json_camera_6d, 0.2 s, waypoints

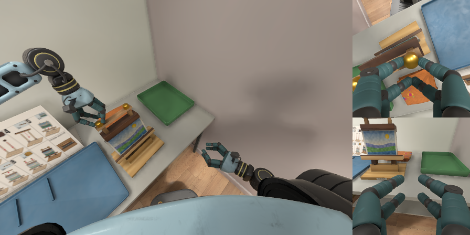R 141 152 545, -78 -35 52, 61 -64 47, 22, tips 19 -19 131, 19 19 131, -19 19 131, -19 -19 131. L -309 7 464, 18 70 70, -92 37 -14, 19, tips 19 17 130, 19 -18 131, -19 -4 126, -19 6 126. Base. Camera 695, 0 -59 -81
{"right": {"position": [0.141, 0.152, 0.545], "rotation": [-0.168, -0.684, -0.710, 0.605, -0.640, 0.473], "gripper": 0.022, "thumb": [0.019, -0.019, 0.131], "index": [0.019, 0.019, 0.131], "middle": [-0.019, 0.019, 0.131], "ring": [-0.019, -0.019, 0.131]}, "left": {"position": [-0.309, 0.007, 0.464], "rotation": [0.358, 0.614, -0.703, -0.917, 0.374, -0.140], "gripper": 0.019, "thumb": [0.019, 0.017, 0.130], "index": [0.019, -0.018, 0.131], "middle": [-0.019, -0.004, 0.126], "ring": [-0.019, 0.006, 0.126]}, "base": [0.000, 0.000, 0.000]}

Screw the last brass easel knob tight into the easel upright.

{"right": {"position": [0.141, 0.152, 0.545], "rotation": [-0.168, -0.683, -0.710, 0.605, -0.640, 0.473], "gripper": 0.022, "thumb": [0.019, -0.019, 0.131], "index": [0.019, 0.019, 0.132], "middle": [-0.019, 0.020, 0.130], "ring": [-0.019, -0.019, 0.131]}, "left": {"position": [-0.297, 0.006, 0.462], "rotation": [-0.250, 0.718, -0.650, -0.952, -0.059, 0.301], "gripper": 0.004, "thumb": [0.019, -0.001, 0.122], "index": [0.019, 0.011, 0.116], "middle": [-0.019, 0.010, 0.118], "ring": [-0.019, -0.008, 0.118]}, "base": [0.000, 0.000, 0.001]}
